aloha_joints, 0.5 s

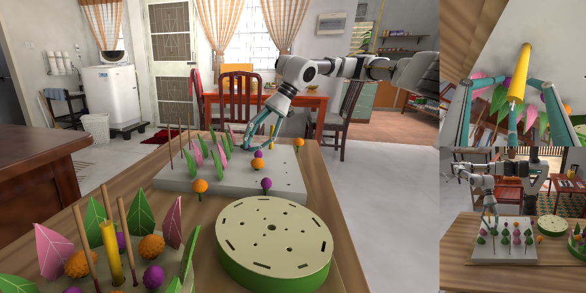R joints 122 82 -106 124 -100 61 119, 563 -273 837, 51 18 -84, -27 96 4, 18, tips 0 -27 200, 8 3 199, -8 4 199. Torso joints 187. Camera 490 442 1105, 22 -91 -35, -97 -23 0
[2.131, 1.439, -1.858, 2.160, -1.738, 1.058, 2.078, 0.10, 0.000, -0.027, 0.200, 0.008, 0.003, 0.199, -0.008, 0.004, 0.199, 0.187]

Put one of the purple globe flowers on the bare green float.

[2.175, 1.351, -1.782, 2.112, -1.567, 1.164, 2.150, 0.02, 0.000, -0.021, 0.199, 0.008, 0.002, 0.198, -0.006, -0.001, 0.197, 0.187]
